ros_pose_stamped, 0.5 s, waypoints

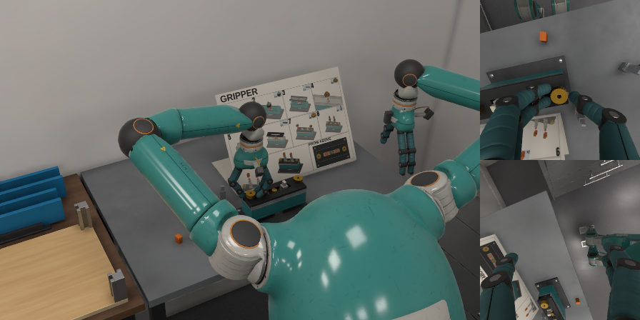R 337 -313 188, -1 0 -100, -98 18 1, 126, tips 0 -75 146, 12 74 147, -12 74 147. L 428 67 101, 0 1 -100, 14 99 1, 27, tips 0 22 145, 12 -21 146, -12 -21 147. Base. Camera -696 543 1060, 76 -30 -57, -37 -93 0
right_pose: {position: {x: 0.3366, y: -0.3132, z: 0.1878}, orientation: {x: 0.642, y: -0.767, z: -0.002, w: 0.002}}
right_gripper: {position: 0.1261}
right_thumb: {thumb_x: 0.0000, thumb_y: -0.0749, thumb_z: 0.1456}
right_index: {index_x: 0.0115, index_y: 0.0737, index_z: 0.1467}
right_middle: {middle_x: -0.0115, middle_y: 0.0736, middle_z: 0.1467}
left_pose: {position: {x: 0.4282, y: 0.0666, z: 0.1009}, orientation: {x: -0.071, y: -0.997, z: -0.004, w: 0.001}}
left_gripper: {position: 0.0266}
left_thumb: {thumb_x: 0.0000, thumb_y: 0.0223, thumb_z: 0.1450}
left_index: {index_x: 0.0115, index_y: -0.0214, index_z: 0.1462}
left_middle: {middle_x: -0.0115, middle_y: -0.0214, middle_z: 0.1469}
base: {forward: 0.0000, left: 0.0000, turn_left: 0.000}

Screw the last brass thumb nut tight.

right_pose: {position: {x: 0.3365, y: -0.3133, z: 0.1876}, orientation: {x: 0.642, y: -0.767, z: -0.002, w: 0.002}}
right_index: {index_x: 0.0115, index_y: 0.0736, index_z: 0.1468}
left_pose: {position: {x: 0.4281, y: 0.0667, z: 0.1000}, orientation: {x: -0.061, y: -0.998, z: -0.004, w: 0.002}}
left_gripper: {position: 0.0202}
left_thumb: {thumb_x: 0.0000, thumb_y: 0.0188, thumb_z: 0.1460}
left_index: {index_x: 0.0115, index_y: -0.0179, index_z: 0.1472}
left_middle: {middle_x: -0.0115, middle_y: -0.0159, middle_z: 0.1469}
base: {forward: 0.0001, left: 0.0001, turn_left: 0.000}
